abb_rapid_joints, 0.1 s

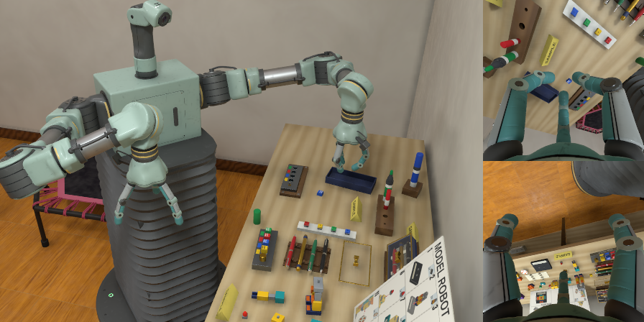R joints 98 36 -72 113 -128 138 117, 425 -156 215, 0 0 -100, 0 100 0, 142, tips 0 -82 147, 71 41 147, -71 41 147. L joints 112 67 -100 97 -124 123 -87, 456 431 175, 0 1 -100, 26 -97 -1, 33, tips 0 24 146, 21 -12 146, -21 -12 146. Torso joints 263. Base. Camera 1360 -450 944, -73 43 -53, 50 87 1
T_ROB_R: MoveAbsJ [97.6,36.3,-71.8,113.1,-127.6,138.4,117.4], vmax, fine, tool0;
T_ROB_R: g_MoveTo 142.1;
T_ROB_R: Set_thumb [0.0,-81.8,146.7];
T_ROB_R: Set_index [70.7,40.8,146.7];
T_ROB_R: Set_middle [-70.7,40.8,146.7];
T_ROB_L: MoveAbsJ [111.7,66.9,-100.0,97.4,-123.5,122.8,-87.3], vmax, fine, tool0;
T_ROB_L: g_MoveTo 32.6;
T_ROB_L: Set_thumb [0.0,24.4,146.3];
T_ROB_L: Set_index [20.9,-12.1,146.1];
T_ROB_L: Set_middle [-21.1,-11.9,146.2];
Set_torso [263.4];
Set_base [0.0,0.0,0.0];

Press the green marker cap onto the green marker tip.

T_ROB_L: MoveAbsJ [107.4,65.0,-95.4,109.6,-120.9,120.5,-71.5], vmax, fine, tool0;
T_ROB_L: g_MoveTo 32.8;
T_ROB_L: Set_thumb [0.0,24.5,146.3];
T_ROB_L: Set_index [21.0,-12.3,146.0];
T_ROB_L: Set_middle [-21.3,-11.9,146.2];
Set_base [-0.1,-0.1,0.0];
